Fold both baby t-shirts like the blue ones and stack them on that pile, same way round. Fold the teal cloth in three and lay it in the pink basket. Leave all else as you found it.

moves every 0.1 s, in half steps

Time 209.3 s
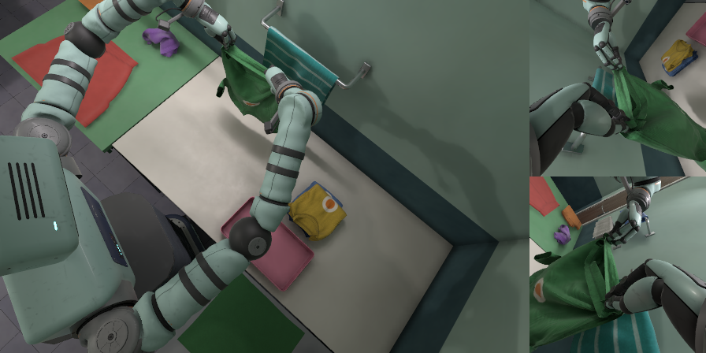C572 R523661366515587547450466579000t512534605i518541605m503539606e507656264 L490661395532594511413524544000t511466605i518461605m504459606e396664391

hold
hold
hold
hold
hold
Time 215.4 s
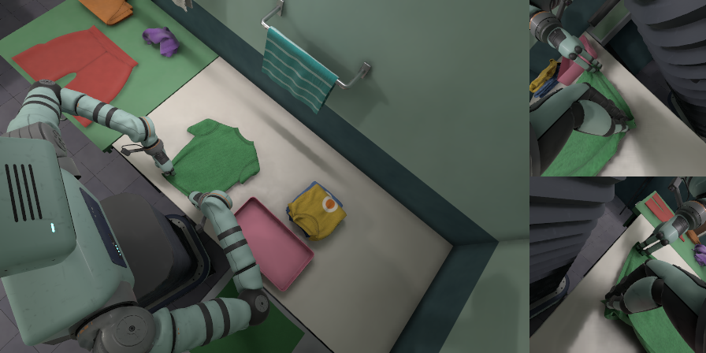C572 R467753301503599488427510568000t512534605i518540605m503540606e512703226 L436757332493599492424500565000t511465605i518461604m504459606e354704373

hold
hold
L497498499t507464478i497522487m501513492
L494498501t505477488i499510494m500503496
L495498503502500499500t502504498i500489501m500488500
L495498503t502521500i501478501m500480500
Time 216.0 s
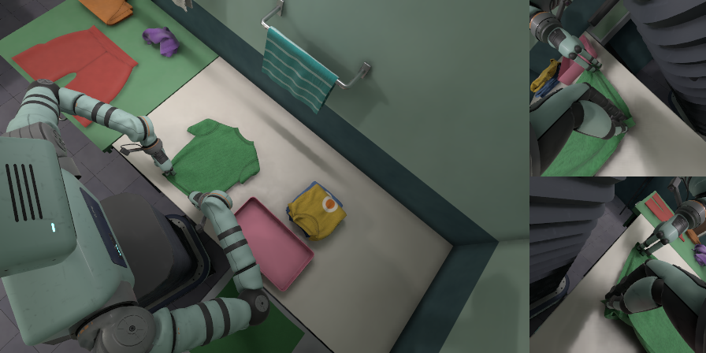C572 R467753301503599488427510568000t512534605i518540605m503540606e512703226 L435757333494600493424500565000t510466604i516455605m503453605e353704373

L495498503t504524500i502476500m501482500
L494498501t502521500i502479499m501480499
L494498501502500499500t500509500i500490500m501485499
L495498503t500502500i500497500m500488499
L495498503502500499500m500498500
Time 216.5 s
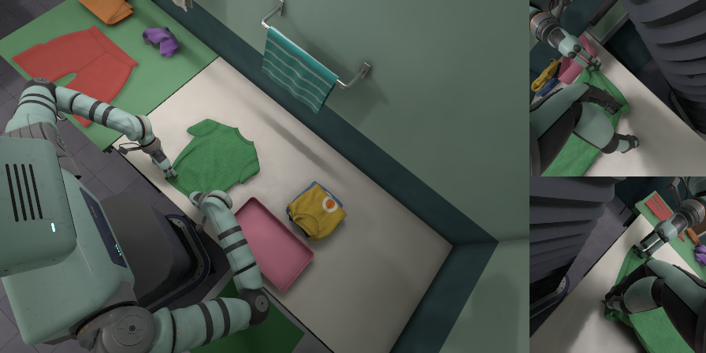C572 R467753301503599488427510568000t512534605i518540605m503540606e512703226 L433757334494600494424500565045t513488604i518433605m504429604e351702373

L495498503t500499500i500502500m499504501
L494498501m499506501
L494498501502500499500m500505501
L495498503m500504500
L496498502
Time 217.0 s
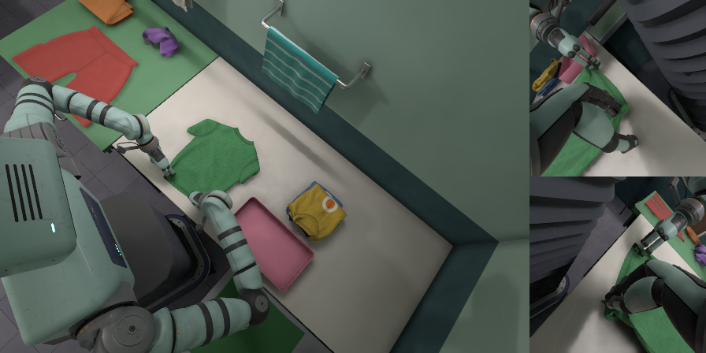C572 R467753301503599488427510568000t512534605i518540605m503540606e512703226 L432757335495600495424500565041t513487604i518434605m504434605e349701373

Lm500502500
L497498499
hold
L499498498
L499494498
L503478501m500500501
L506460504m500499500
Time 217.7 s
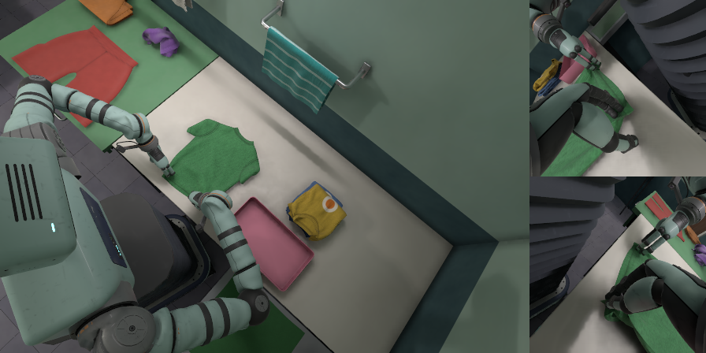C572 R467753301503599488427510568000t512534605i518540605m503540606e512703226 L432756335495600495424500565040t513487604i518435605m504436605e349699374

L517444508
L530434512501500497500
L546440514503498496500e542488524
L560452516504496498500e556506520
L569462514503494496500
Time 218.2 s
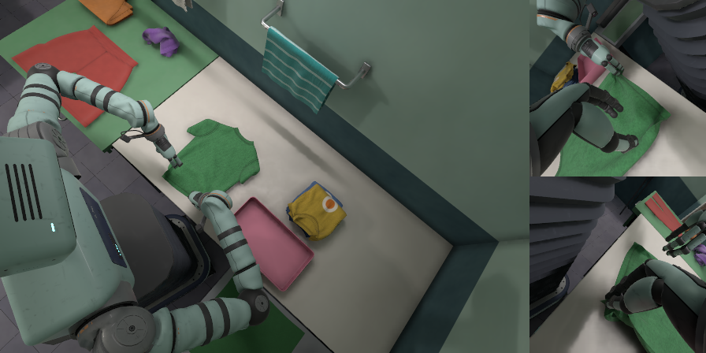C572 R467753301503599488427511568000t512534605i518540605m503540606e512703226 L443741340496600497423499564040t513487604i518435605m503435605e359694381

L573468510503492496500
L575474509505492496500
L577478508505494496500
L579484507503494496500
L578488505503492496500
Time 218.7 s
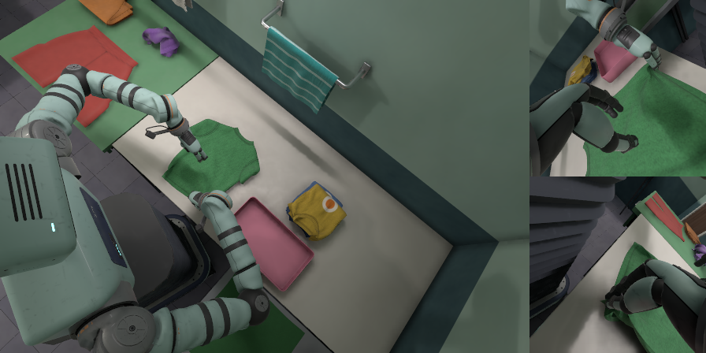C572 R467753301503599488427511568000t512534605i518540605m503540606e512703226 L464735343499600499419500559040t513487604i518435605m503435605e379698384

L580492505504492498500e575520491
L579496503502492499500e575520487
L580498500499494498500e574516483
L579500498501494497500
L578504497502494499500
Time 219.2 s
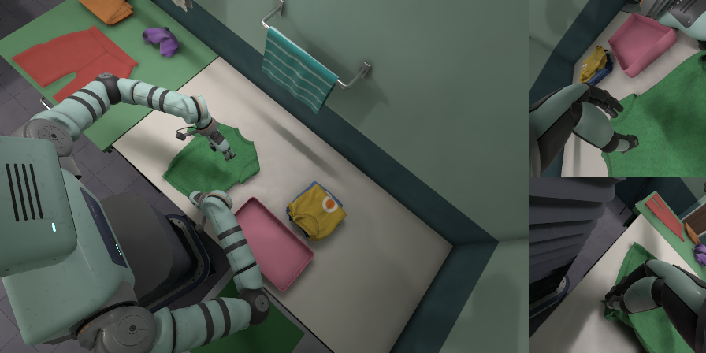C572 R467753301503599488427510568000t512534605i518540605m503540606e512703226 L487734344499600500416500554040t513487604i518435605m503435605e400702380

L578508497502494499500
L579512494501492497500
L574514492
L557512493501496497500
L538510496501496497500
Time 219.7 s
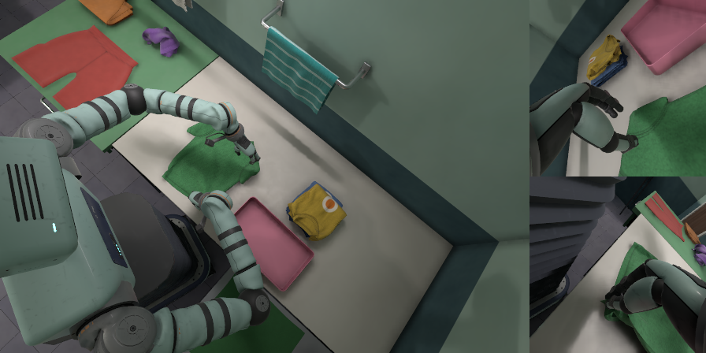C572 R467753301503599488427510568000t512534605i518540605m503540606e512703226 L506738343499600500413499550040t513487604i518435605m503435605e418703373

L518504496
hold
hold
hold
L506506495t500498500i500502500m500502500
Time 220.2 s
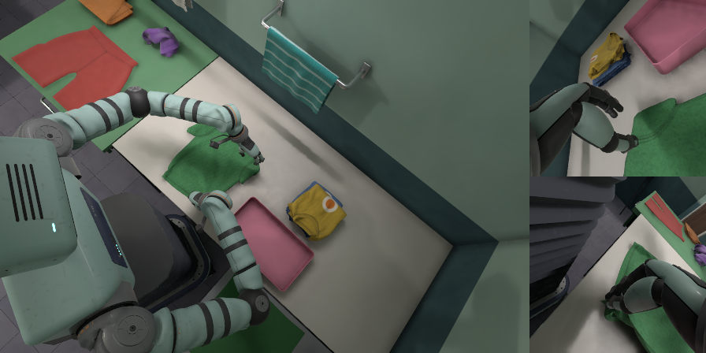C572 R467753301503599488427510568000t512534605i518540605m503540606e512703225 L510739343500600500413500549040t513487604i518435605m503435605e420703372

R499496498 L514514487t500493500i500504500
L520522482500502500500t500498500i500502500
L524528480t500492499i500505500m500503500
L520534482500504500500t500502500i500499500m500500501
L514540487t500502500m500499500
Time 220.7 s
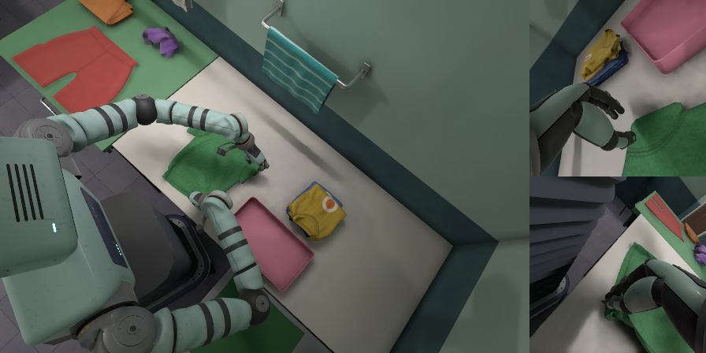C572 R467753301503599488427510568000t512534605i518540605m503540606e512703225 L515747339500600500414500550031t513481604i518439605m504438605e425706366

L507544492500504500500
L500542496502506499500
L499532498502506499500
L497522499
L497510499
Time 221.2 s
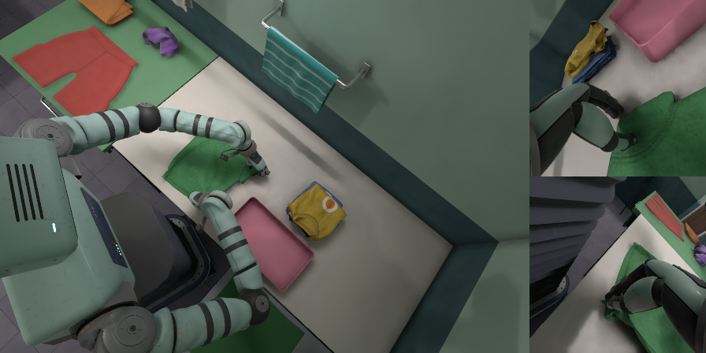C572 R467753301503599488427510568000t512534605i518540605m503540606e512703225 L517757338500600500416499554036t513485604i518436605m504436605e426709362

hold
hold
hold
Lt500495500i500505500m500505500
hold
Lm500505500
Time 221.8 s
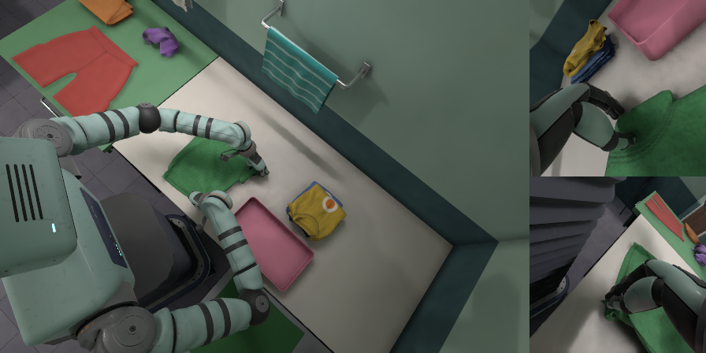C572 R467753301503599488427510568000t512534605i518540605m503540606e512703225 L517757338500600501416499554031t513483604i518440605m504439605e426710362

Lt500496500i500505500m500505500
Lt500496500m500505500
Li500505500m500505500
Lt500496500i500505500m500505500
Lt500496500i500505500m500505500
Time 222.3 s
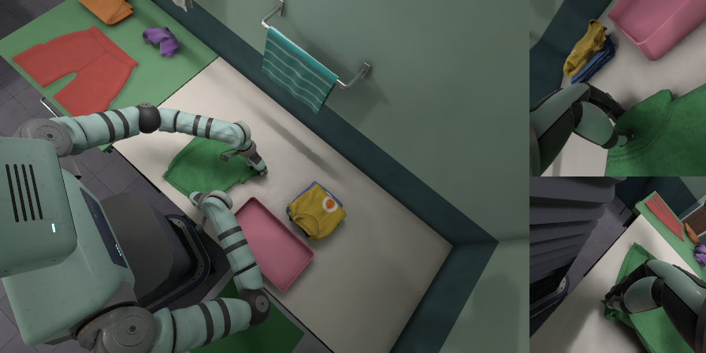C572 R467753301503599488427510568000t512534605i518540605m503540606e512703225 L516757338500600501416499554020t513479604i518446605m504446605e426710362

Lt500495500i500505500m500505500
Lt500495500i500505500m500505500
Lt500495500i500505500m500505500
Lt500495500i500505500m500505500
Lt500495500i500506500m500505500
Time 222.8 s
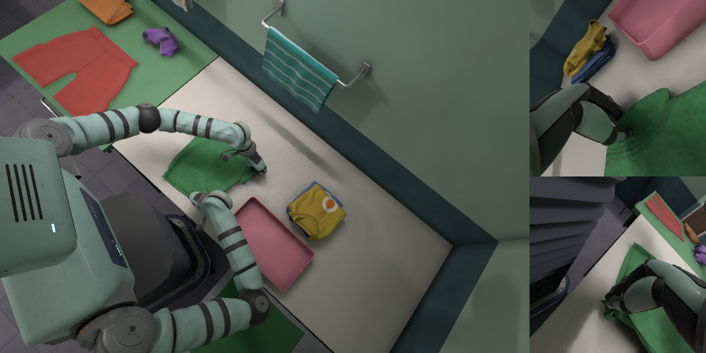C572 R467753301503599488427510568000t512534605i518540605m503540606e512703225 L516757338500600501416499554009t512474605i518452606m504453605e426709362

Lt500494500i500506500m500505500
Lt500494500i500507499m500506500
Lt500493499i500506498m500506499
Lt501488497i499508497m500505498
Lt503473489i497517492m501509494
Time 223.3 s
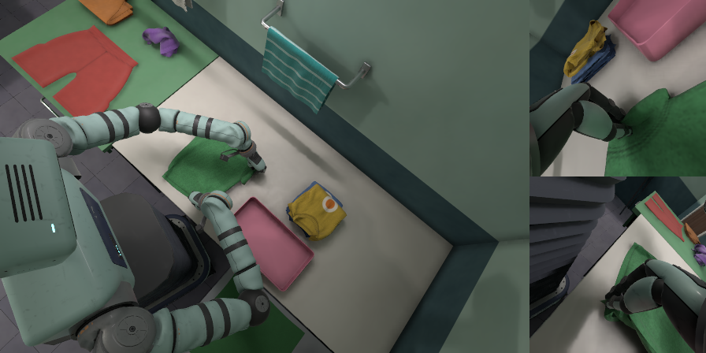C572 R467753301503599488427510568000t512534605i518540605m503540606e512703225 L517757338500600501416499554001t512472606i519458606m503458607e426709362

Lt505462479i496525486m501513491
Lt506461477i496526485m501514491
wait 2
Lt506461477m501515491
R497496499497498499500 L498490501499502498500
R497494499496498497500 L497478504497502495500i496526484
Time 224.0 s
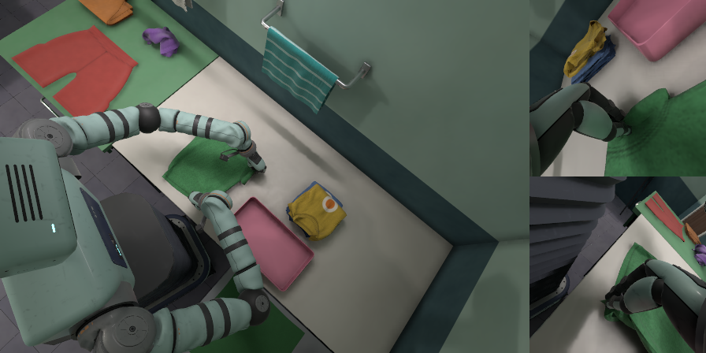C572 R467753301503599487427511567000t512534605i518540605m503540606e512703226 L517757338500600500416500554000t512470605i518458605m503458606e426709362

R498492501495500494500 L494466505495502494500
R496490502494500492500 L487460510494502492500
R493490503490500489500 L481462516492504488500
R489490505489500485500 L476466520489504485500
R488492508489500485500 L474474525488504484500
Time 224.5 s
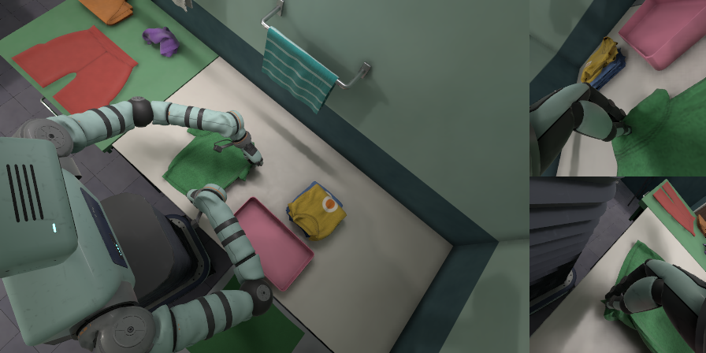C572 R467752302511598481428521566000t512534605i518540605m503540606e513698233 L514749341508600495418510556000t512470605i518458605m503458606e419709367

R486494509489500485500 L471480527489504485500
R486498509488498484500 L468488526488504484500
R485500509488498484500 L466496527488502484500
R485502509489500485500 L468508526488502484500
R486504509490500487500 L469518523488502484500
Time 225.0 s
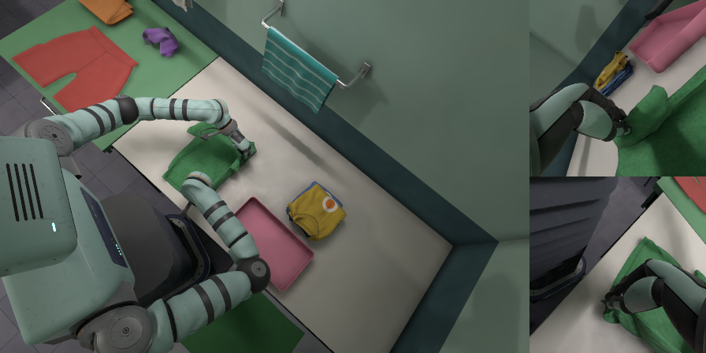C572 R464751304525592471432538563000t512534605i518541605m503540606e511693246 L506746348523596483423529556000t512470605i518458605m503458606e405714370

R490508507490500487500 L473524522489502485500
R492510506492498488500 L477526517491502486500
R493506503497498493500 L483524510493500490500
R494504501498500496500 L489516505495500494500
R496500500499500498500 L495506503
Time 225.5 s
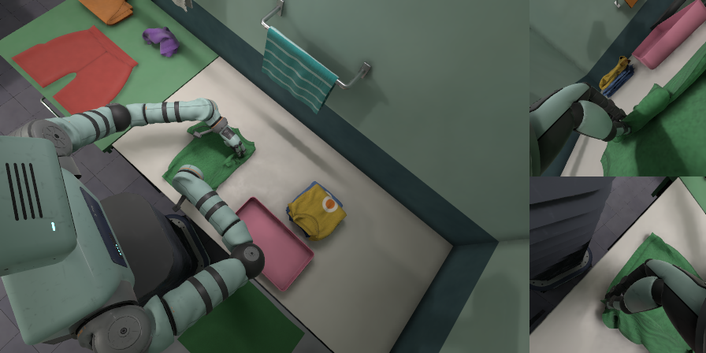C572 R461754306534587464436550559000t512534605i518541605m503540606e507692254 L500753353535590474428544554000t512470605i518458606m503458606e398720366

R499498498
hold
hold
hold
R497498499i496476485 L496498497504500503500t506462478i496526484
R496498500501500502500t504526486i498486492m501494495 L496498500504500505500t504473487i498516492m501506495
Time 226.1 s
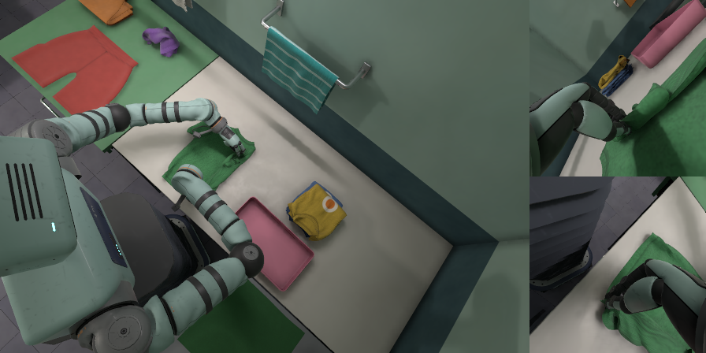C572 R461754307534587464436550559000t512534605i518541605m503540606e507692254 L500753354534591475427542554000t512470605i518458606m503458606e398720366

R496496500504500503500t502502497i500506500m500510499 L495496503504500505500t501495496i499496499m500490499
R496496502504500503500t501483500i500520501m500521500 L495496503504500505500t501512499i500482500m500483500
R496496502504500503500t501480500i499520500m500519500 L494496501503500505500t501517500i500481500m499481499
R496496500504500503500t501480500i499519499m500516499 L494498501503500505500t501518501i500481499
R496498500504500503500t500491500i500508499m500507499 L494498501504500505500t500509500i500492499m500494499
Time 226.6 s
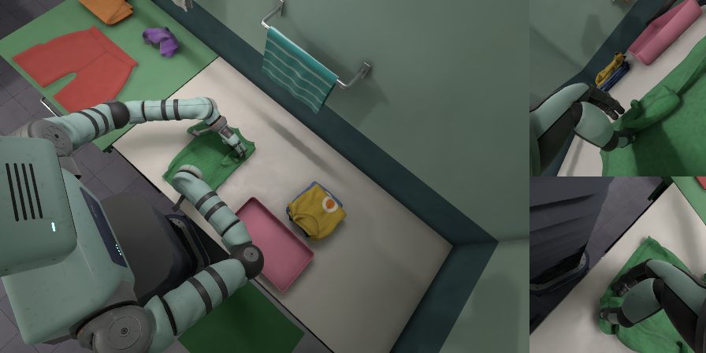C572 R460754308532589467435546560033t513516604i517562605m503562605e507693253 L498754355530593478426537556034t513484604i518437605m503438605e398718368

R496498500502500504500m500502500 L494498501504500505500t500502500i500498500
R496496500502500504500 L494496501505500506500
R496496502504500503500t500501500i500499500 L495496503505500506500
R498496501504500503500i500499501 L495498503504500505500
R496498500 L494498501504500505500
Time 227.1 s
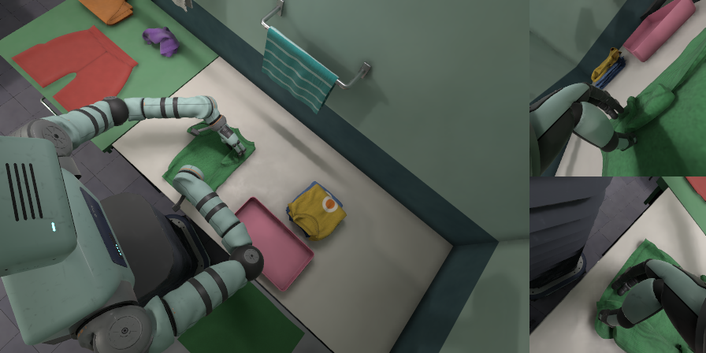C572 R459754308529590468433543561034t513516604i518563605m503563605e507694252 L496754356525595482424531557035t513484604i518437605m503437605e397716370

R496498500504500503500 L494496501503500505500
R496496500 L495496503503500505500
R497496499 L496496500
hold
hold
hold
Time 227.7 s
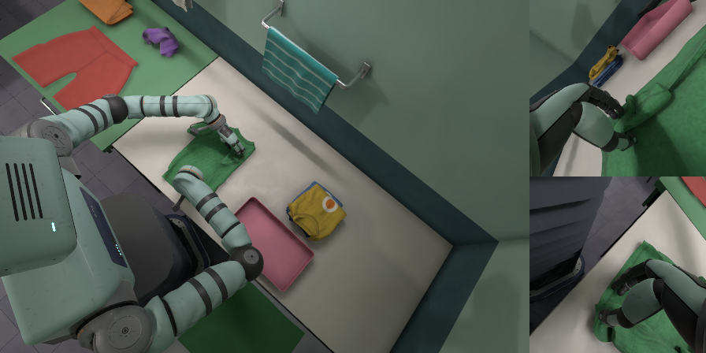C572 R458754309528591470433541562034t513516604i518563606m503563605e507694252 L495754357522596483423528557035t513484604i518437605m503437605e397715371

R496484500504500505500 L492488502504500503500
R491470504508500507500 L486476507504498505500
R485460509510500511500 L479466512506498508500
R481456516513500514500 L474458515507498510500
R477456522517500517500 L472458515508498512500
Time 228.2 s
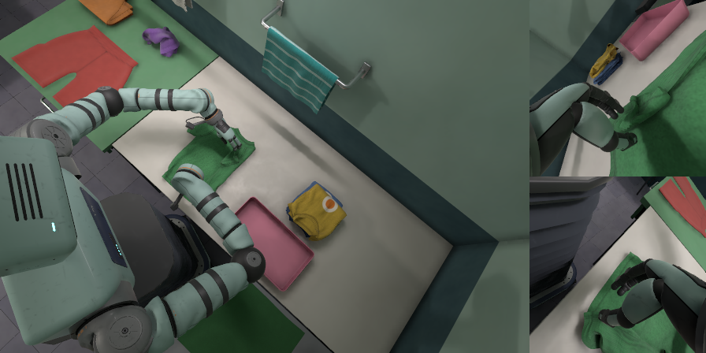C572 R455746312520595477430531565034t513516604i518563606m503563605e508693251 L491747360517598488421521557035t513484604i518437605m503437605e394710376

R475462527518498516500 L474462515508498512500
R474470530518496516500e490524498 L476466511510498511500
R475476532518496516500 L481470507508498512500
R481482526514496511500 L486478502504498509500
R487490519510498506500 L491484500504500505500
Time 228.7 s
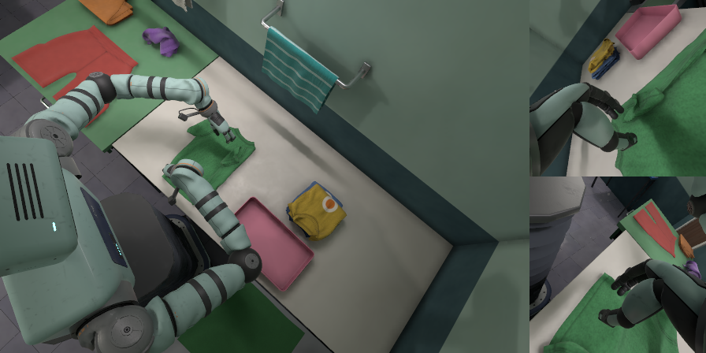C572 R449739320508599492425511566034t513516604i518563606m503563605e506697251 L485740363507600495418509557035t513484604i518437605m503437605e392702382

R493494508506498504500
R497496499
L499496498
hold
R497498499t500502500i500498500m500498500 L500496496t500497500i500503500m500502500
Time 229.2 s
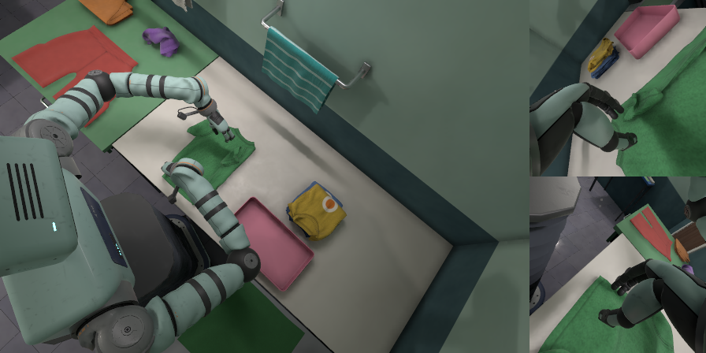C572 R448739322505600495424507565034t513516604i518563606m503563605e505698251 L484739363506600496418507557035t513484604i518437605m503437605e391701382

R493498503503500501500t500505499i500495499m500498499 L506496489501492502500t500495500i500505500m500504500e510508493
R487498506504500503500t500502500i500498500m500498500 L514498482502484504500
R483500510504500505500 L521500475503476505500m500501500
R480504514504500505500 L527502468503470505500t501486497i500509498m500504499
R478508515504500505500 L527504468504466505500t500498499i500503499m500501500
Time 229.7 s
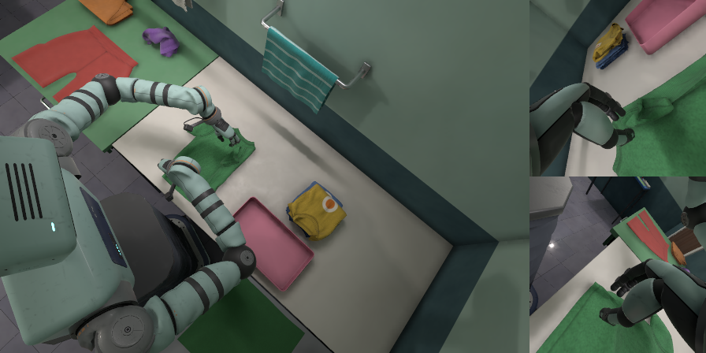C572 R444740325503600498424503565029t513518604i518560606m504561605e502700253 L489740359503600498409503542023t513478604i517443605m503441605e396703381

R476510514 L526506470502466504500t501489497i500508498m500504499
R476512514504502503500 L524506471501466502500t499506502i500496501m500500501
R477512513 L520508473501466502500
R477514513501500502500 L519512474501466502500t499507502
R477518513 L519516474500466500500
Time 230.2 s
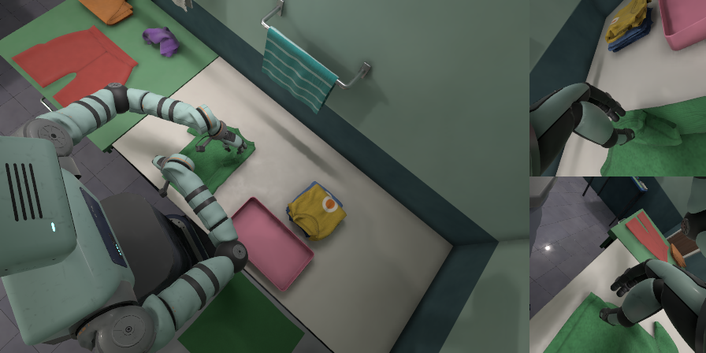C572 R437745330500600499424500565030t513518604i518560606m504560605e497704256 L496743351500600500400500507023t513478605i518443605m503442605e403707376

R477524513 L517522474500466500500i500499500
R478530510 L514530478502468499500
R486538507 L508536485502476499500
R492544502 L504538489500486500500
R496536500 L502530495
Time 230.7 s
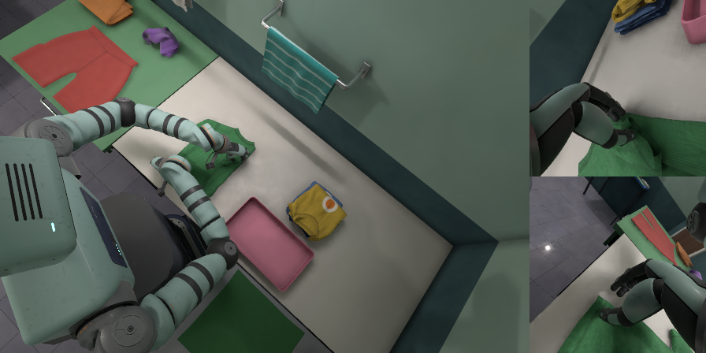C572 R433755333500600499424500565030t513518604i518560606m504560605e491709258 L499753347499600500401499485024t513479605i518443605m503442605e406715369

R499524498 L501518497
R501512497502500499500 L499506498
hold
hold
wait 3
Rt500503501i500494500m500495500 Lt500494500i500505500m500505500
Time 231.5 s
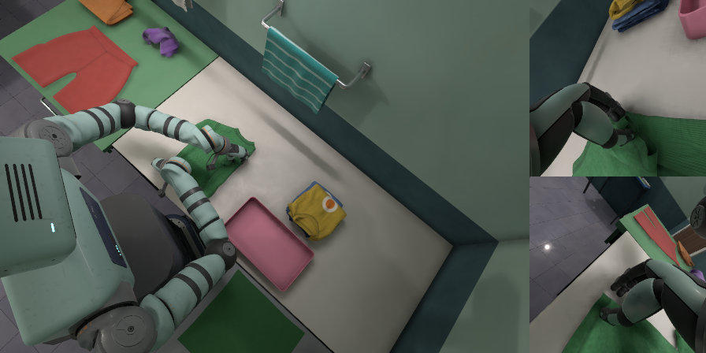C572 R433757333500600500424500565029t513518604i518560606m504560605e490711258 L499755347500600500401500485024t513479605i518443605m503442605e406716368

hold
Rt500504501i500493500m500495500 Li500505500m500505500
Rt500506500i500493500m500494500 L499498498500498500500t500495500i500505500m500505500
Rt500507500i500493500m500495500 Lt500495500i500505500m500505500
Rt500507499i500493499m500494499 Lt500495500i500505500m500505500
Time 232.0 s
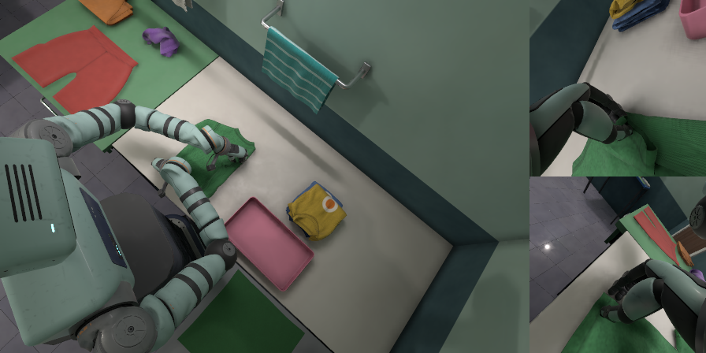C572 R433757333500600500424500565019t513521605i518552606m504553606e490710258 L499755347500600500401500484011t513472605i518449605m503449606e406716368

Rt500508499i500493499m500494499 Lt500495500i500506500m500506500
Rt500507500i500494500m500495500 Lt500495500i500506500m500506500
Rt500506500i500495500m500496500 Lt500494500i500506500m500506500
Rt500506500i500494499m500496500 Lt500494500i500507499m500506500
Rt501507499i500494498m500495500 Lt500492499i500508498m500506499
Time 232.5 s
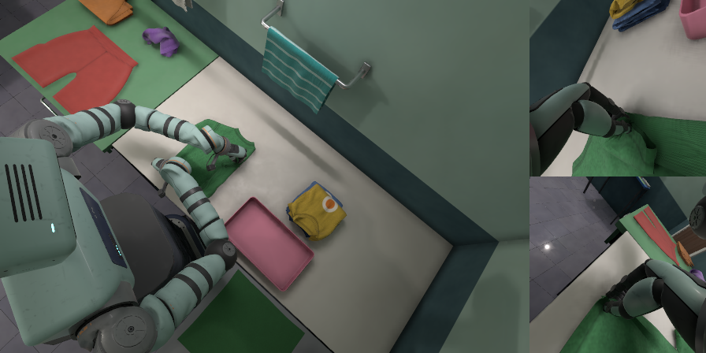C572 R433757333500600500424500565002t512529605i518542606m504546605e490711258 L499755347500600500401500484000t513468606i518455606m503457606e406716368

Rt501507499m500495500 Lt501488496i499509497m500504498
Rt501502499m500495500 Lt503471489i497518492m501511495
Rt501504499i499499500m500498500 Lt505458478i496526486m502515491
Rt502518494i498490496m500495497 Lt506456475i496527484m502516490
Rt504531486i497482491m501491494 Li495527484
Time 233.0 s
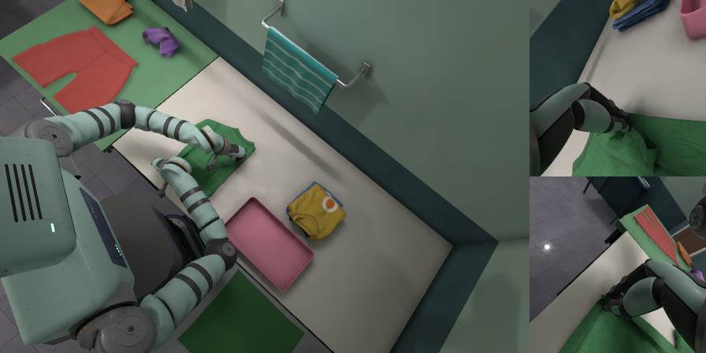C572 R433757333500600500424500565000t512530605i518541605m503542606e490711258 L499755347500600500401500484000t512466606i519458606m503460606e406716368

Rt506539477i496476485m501488491
Rm501488492 Lt507457475m502515491
Rt506538478
hold
Ri496476485
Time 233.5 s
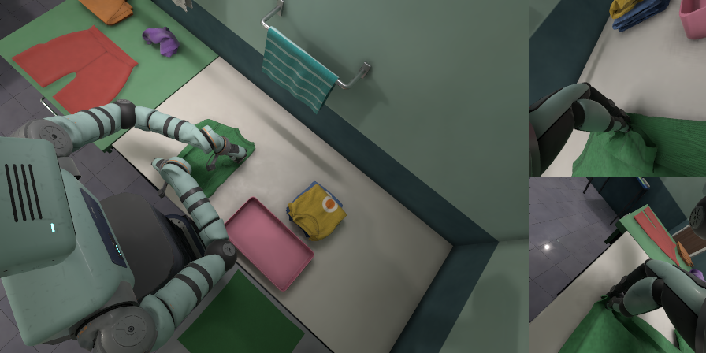C572 R433757333500600500424500565000t511533604i518541605m503542605e490711257 L499755347500600500401500484000t511465606i519458605m503460606e406716368

hold
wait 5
L498486501501504497500
L495476504501506497500t508459476
L489468510501510493500
L485466516499516489500
